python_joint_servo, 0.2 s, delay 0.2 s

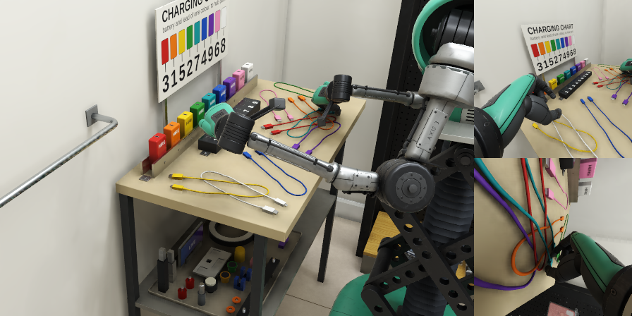R joints -2 8 -27 107 -53 -96 24, 369 -252 12, -24 -69 -69, 94 -33 0, 11, tips 14 29 124, 15 66 126, 6 44 74, -10 40 66, -21 39 60. L joints 7 29 22 96 90 -82 -36, 458 303 164, 7 -61 -79, -79 45 -42, 14, tips 15 -26 125, 15 -67 125, 6 -44 75, -10 -40 66, -22 -39 59. Torso joints 309. Base. Camera 1 1328 744, 34 -80 -50, -91 -42 4
right.servo_j([-0.041, 0.139, -0.473, 1.872, -0.921, -1.677, 0.414])
right.gripper.move(0.011)
right.move_thumb(0.014, 0.029, 0.124)
right.move_index(0.015, 0.066, 0.126)
right.move_middle(0.006, 0.044, 0.074)
right.move_ring(-0.010, 0.040, 0.066)
right.move_little(-0.021, 0.039, 0.060)
left.servo_j([0.126, 0.512, 0.382, 1.673, 1.571, -1.425, -0.624])
left.gripper.move(0.014)
left.move_thumb(0.015, -0.026, 0.125)
left.move_index(0.015, -0.067, 0.125)
left.move_middle(0.006, -0.044, 0.075)
left.move_ring(-0.010, -0.040, 0.066)
left.move_little(-0.022, -0.039, 0.059)
torso.move(0.309)
base.move(0.000, 0.000, 0.000)

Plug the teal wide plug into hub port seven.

right.servo_j([-0.043, 0.140, -0.470, 1.866, -0.910, -1.673, 0.413])
right.gripper.move(0.000)
right.move_thumb(0.015, 0.034, 0.124)
right.move_index(0.016, 0.056, 0.125)
right.move_middle(0.006, 0.043, 0.075)
right.move_ring(-0.010, 0.040, 0.067)
right.move_little(-0.021, 0.039, 0.059)
left.servo_j([0.127, 0.513, 0.380, 1.673, 1.570, -1.424, -0.623])
left.move_thumb(0.015, -0.026, 0.124)
left.move_middle(0.006, -0.043, 0.074)
left.move_little(-0.021, -0.039, 0.059)
